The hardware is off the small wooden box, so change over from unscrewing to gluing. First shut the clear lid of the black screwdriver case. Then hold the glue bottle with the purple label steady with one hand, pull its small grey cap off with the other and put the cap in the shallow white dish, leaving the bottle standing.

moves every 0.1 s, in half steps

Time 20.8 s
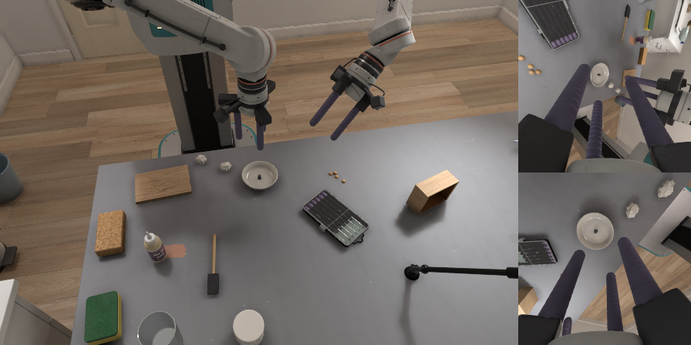C550 R496662412500600499400500509060e407560431 L535649407441569459443428460063e592602530

hold
hold
R498498501
hold
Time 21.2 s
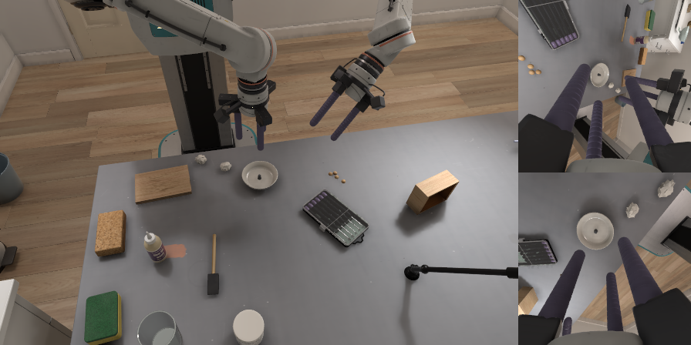C550 R497662412500600500400500509060e407560431 L535649407441569459443428460063e592602530

hold
hold
hold
hold
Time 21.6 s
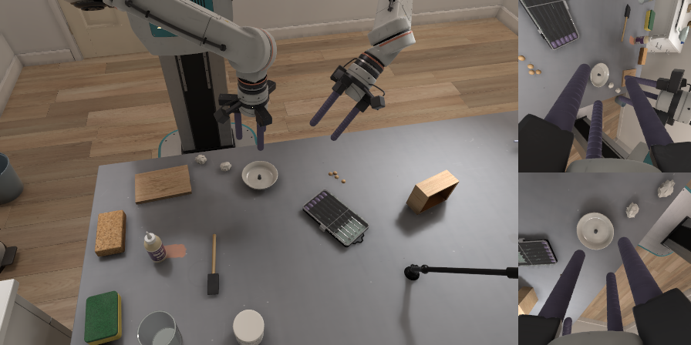C550 R497662412500600500400500509060e407560431 L535649407441569459443428460063e592602530

done
